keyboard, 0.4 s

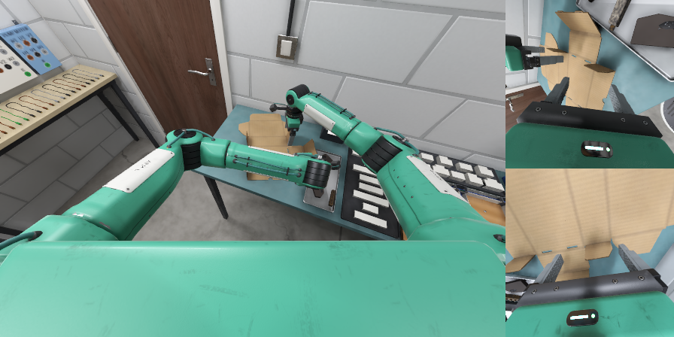R 176 599 603, 0 100 1, 0 -1 100, 110. L 172 558 383, -1 77 64, 1 64 -77, 78. Base. Head 0 56. Camera 671, 0 83 56, 100 0 0

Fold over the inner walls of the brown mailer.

R> d8 r36 s7 e7 j1 L> a90 r13 w17 k8 q19 l8 x9
